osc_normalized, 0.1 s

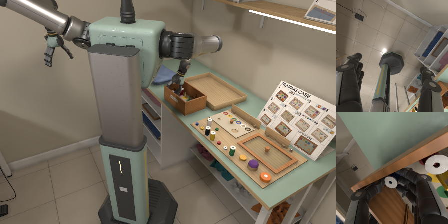R 548 -94 62, -10 33 -94, 27 -90 -34, 25, tips 0 -21 145, 23 16 146, 0 22 147, -23 16 146. L 198 527 369, 1 0 -100, 90 -43 1, 126, tips 0 76 145, 23 -74 147, 0 -74 147, -23 -74 147. Base. Camera -934 -436 917, 80 20 -56, 26 -97 2

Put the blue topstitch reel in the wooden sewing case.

[0.000, 0.001, -0.002, 0.000, 0.000, 0.000, 0.84, 0.000, 0.000, 0.000, 0.000, 0.000, 0.000, 0.000, 0.000, 0.000, 0.000, 0.000, 0.000, 0.000, 0.000, 0.000, 0.000, 0.000, 0.000, -1.00, 0.000, 0.000, 0.000, 0.000, 0.000, 0.000, 0.000, 0.000, 0.000, 0.000, 0.000, 0.000, 0.000, 0.000, 0.000]
